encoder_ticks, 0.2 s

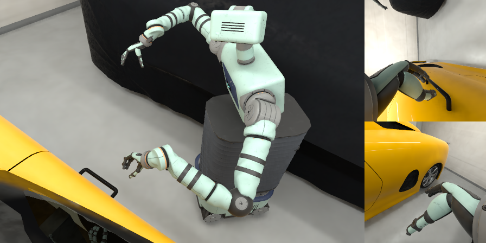R joints 58 96 -32 124 -126 64 -111, 560 -276 896, 15 46 -87, 94 -35 -3, 81, tips 13 -10 103, 18 89 104, 3 90 105. L joints 39 56 -18 114 66 -63 -20, 604 240 753, 59 21 -78, -37 93 -2, 31, tips 13 -18 104, 18 -61 106, 4 -61 105. Torso joints 104. Camera 534 815 1608, -15 -68 -72, -98 17 5
2712,3141,1689,3454,610,2775,787,81,13,-10,103,18,89,104,3,90,105,2486,2687,1844,3341,2798,1333,1819,31,13,-18,104,18,-61,106,4,-61,105,104

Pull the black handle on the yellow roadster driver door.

2708,3143,1689,3457,601,2772,795,81,13,-10,103,18,89,104,3,90,105,2612,2693,1751,3260,2897,1247,1705,31,13,-18,105,18,-62,105,4,-61,105,104
